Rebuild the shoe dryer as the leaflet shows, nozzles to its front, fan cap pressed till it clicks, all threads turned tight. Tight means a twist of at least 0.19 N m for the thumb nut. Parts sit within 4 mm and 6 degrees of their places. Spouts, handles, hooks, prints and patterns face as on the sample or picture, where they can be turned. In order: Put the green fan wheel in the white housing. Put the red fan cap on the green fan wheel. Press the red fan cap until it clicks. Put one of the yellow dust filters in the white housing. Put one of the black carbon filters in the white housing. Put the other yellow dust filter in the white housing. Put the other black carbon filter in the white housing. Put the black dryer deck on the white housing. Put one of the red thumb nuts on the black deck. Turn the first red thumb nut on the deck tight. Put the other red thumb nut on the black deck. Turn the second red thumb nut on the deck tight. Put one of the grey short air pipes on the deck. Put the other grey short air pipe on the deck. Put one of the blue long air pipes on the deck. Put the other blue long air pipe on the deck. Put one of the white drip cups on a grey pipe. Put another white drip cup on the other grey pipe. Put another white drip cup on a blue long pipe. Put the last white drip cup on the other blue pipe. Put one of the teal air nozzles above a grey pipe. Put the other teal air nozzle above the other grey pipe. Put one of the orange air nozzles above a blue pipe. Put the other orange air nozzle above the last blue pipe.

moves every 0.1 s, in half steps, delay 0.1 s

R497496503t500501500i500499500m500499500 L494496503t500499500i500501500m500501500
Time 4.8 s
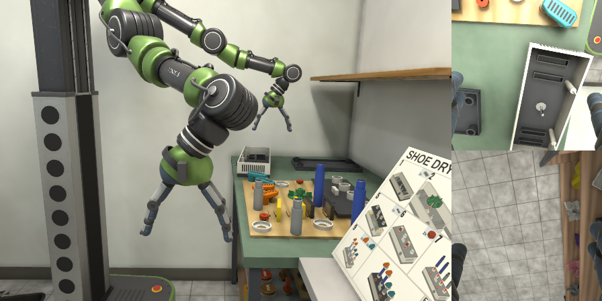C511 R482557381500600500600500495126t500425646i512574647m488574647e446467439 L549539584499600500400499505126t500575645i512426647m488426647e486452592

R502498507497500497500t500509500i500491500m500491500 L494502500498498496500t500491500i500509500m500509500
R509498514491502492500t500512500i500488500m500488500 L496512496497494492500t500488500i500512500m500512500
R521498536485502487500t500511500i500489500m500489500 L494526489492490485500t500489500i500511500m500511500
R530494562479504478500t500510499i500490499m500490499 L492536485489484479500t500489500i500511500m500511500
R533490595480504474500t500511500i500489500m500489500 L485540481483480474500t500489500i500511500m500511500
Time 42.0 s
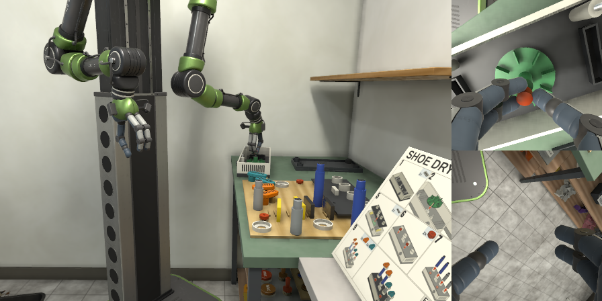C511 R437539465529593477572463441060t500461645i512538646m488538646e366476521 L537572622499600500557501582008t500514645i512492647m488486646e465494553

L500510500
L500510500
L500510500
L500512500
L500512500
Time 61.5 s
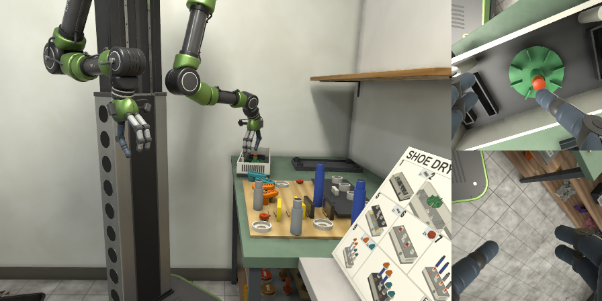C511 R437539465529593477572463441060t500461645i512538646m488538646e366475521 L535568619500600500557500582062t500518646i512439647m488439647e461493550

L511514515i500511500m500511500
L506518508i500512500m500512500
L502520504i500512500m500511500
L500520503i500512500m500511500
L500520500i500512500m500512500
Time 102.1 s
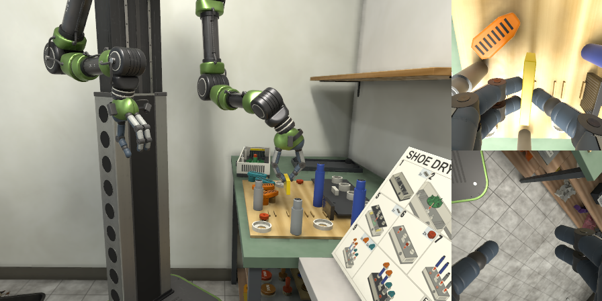C511 R437539465529593477572463441060t500461645i512538646m488538646e366476521 L550561492500600499600500496007t500513645i512488647m488489647e486497565

L553450619501472499500
L547458624501470499500
L541466630501470499500
L533476633501470499500
L526484638503470500500
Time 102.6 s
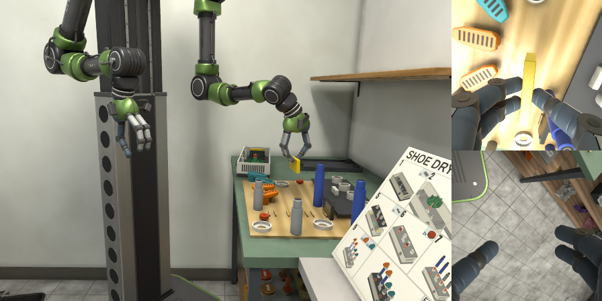C511 R437539465529593477572463441060t500461645i512538646m488538646e366476521 L560553518501600499599499516007t500513645i512488647m488489647e479497573

L515496638501468501500
L506504638501466501500
L498514639501466499500
L491518638501464499500
L485518638501464499500
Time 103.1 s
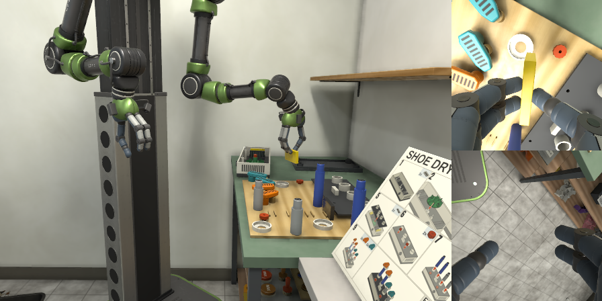C511 R437539465529593477572463441060t500461645i512538646m488538646e366476521 L562554546500600499592500539007t500513645i512488647m488489647e467496577

L481514637501462499500
L478508637503460500500
L475502637503458500500
L472494637503456500500
L472486637501454499500
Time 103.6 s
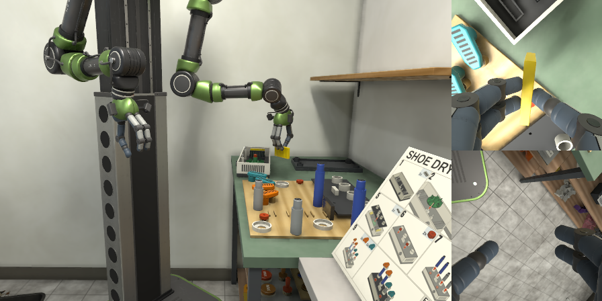C511 R437539465529593477572463441060t500461645i512538646m488538646e366476521 L557555575500600500577500564007t500513645i512488647m488489647e458494571

L469480634503454500500
L469474634501454501500
L468470633501456501500
L468470633503458500500
L467478627503460500500
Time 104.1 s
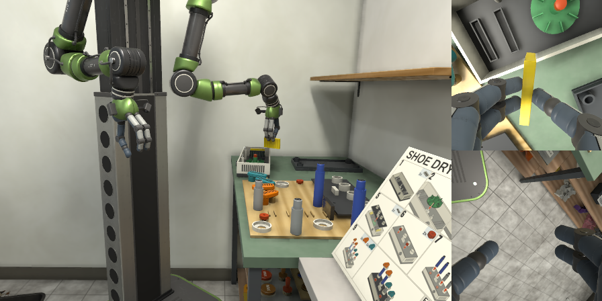C511 R437539465529593477572463441060t500461645i512538646m488538646e366475521 L550550602500600500553500585007t500513645i512488647m488489647e459494561

L470488616503464500500
L480508584501474501500
L488524549
L497526519
hold
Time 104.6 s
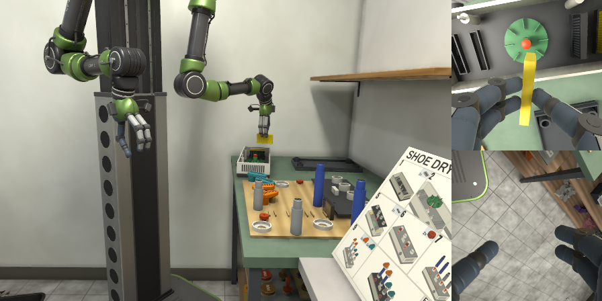C511 R437539465529593477572463441060t500461645i512538646m488538646e366475521 L546551618500600500538500593007t500513645i512488647m488489647e465495558

hold
hold
hold
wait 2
B503495500
B509485500
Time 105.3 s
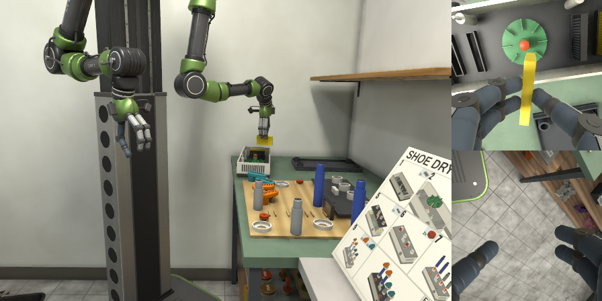C511 R437539465529593477572463441060t500461645i512538646m488538646e366476520 L546552618500600500538500593007t500513645i512488647m488489647e465495558

B515474500
B521464500
B526456500
B530449500
Lt500494498i500507497m500507497 B533445499
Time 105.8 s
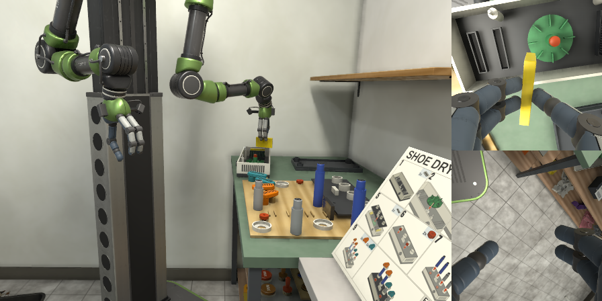C511 R434539446529593476572463441060t500461645i512538646m488538646e363476499 L543552599500600500538500593007t500513645i512488647m488489647e461495536

B534442499
B534442500
B533443500
B531447500
B528453500
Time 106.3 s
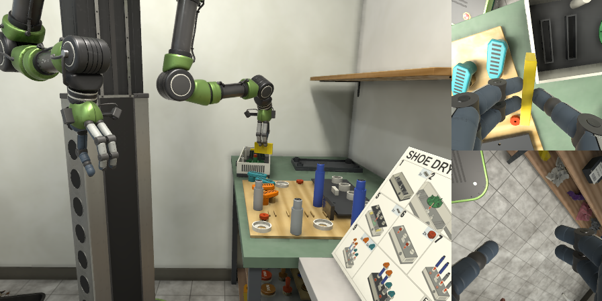C511 R428539411529593477572463441060t500461645i512538646m488538646e357475465 L538552565500600501538499592007t500513645i512489646m488489647e457495502

B523461500
B518469499
B512479500
B506491500
hold
